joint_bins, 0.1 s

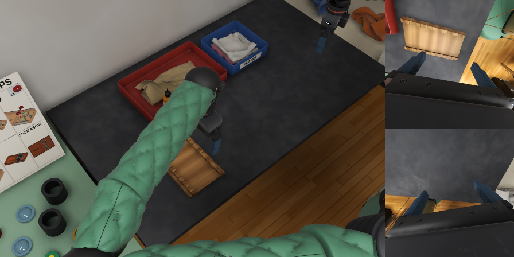R joints 89 65 -85 123 92 -94 38, 637 -315 181, 0 0 -100, 34 -94 0, 110. L joints 112 63 -109 130 97 -84 -25, 586 274 192, 0 0 -100, -100 0 0, 110. Torso joints 668. Base. Camera 106 683 1091, 46 -37 -81, -62 -78 0

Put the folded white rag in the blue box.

done
